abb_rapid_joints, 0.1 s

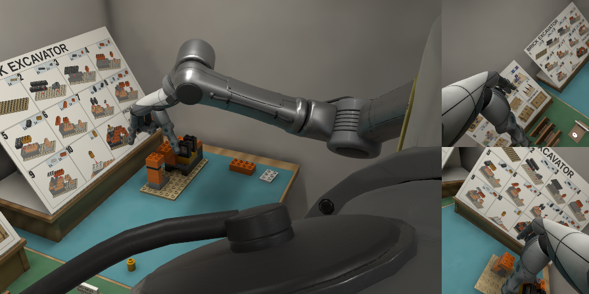R joints 36 35 -28 98 35 -75 24, 720 -238 126, 1 1 -100, 96 28 2, 71, tips 9 -9 133, 16 109 135, 7 47 80, -11 43 71. L joints 58 49 -33 129 53 -110 67, 607 185 370, 0 0 -100, -100 0 0, 104, tips 9 10 133, 25 -112 135, 6 -113 135, -11 -113 131. Torso joints 732. Base. Camera 87 282 581, 55 -67 -50, -77 -63 0
T_ROB_R: MoveAbsJ [35.7,35.2,-27.9,98.3,34.7,-74.8,23.9], vmax, fine, tool0;
T_ROB_R: g_MoveTo 71.1;
T_ROB_R: Set_thumb [8.9,-9.3,133.1];
T_ROB_R: Set_index [16.1,108.9,135.3];
T_ROB_R: Set_middle [6.6,47.2,80.2];
T_ROB_R: Set_ring [-10.5,43.1,71.3];
T_ROB_L: MoveAbsJ [58.4,48.8,-32.5,128.6,53.0,-110.0,67.5], vmax, fine, tool0;
T_ROB_L: g_MoveTo 103.7;
T_ROB_L: Set_thumb [8.8,9.9,133.1];
T_ROB_L: Set_index [24.9,-112.5,134.8];
T_ROB_L: Set_middle [6.5,-112.6,135.3];
T_ROB_L: Set_ring [-11.4,-113.3,131.3];
Set_torso [732.4];
Set_base [0.0,0.0,0.0];

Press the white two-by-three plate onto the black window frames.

T_ROB_R: MoveAbsJ [35.7,35.2,-27.8,98.5,34.4,-75.2,24.4], vmax, fine, tool0;
T_ROB_R: g_MoveTo 70.4;
T_ROB_R: Set_thumb [9.1,-7.2,133.3];
T_ROB_R: Set_index [16.1,109.8,134.7];
T_ROB_R: Set_middle [6.6,47.2,80.3];
T_ROB_R: Set_ring [-10.5,43.1,71.1];
Set_base [0.1,0.0,0.0];
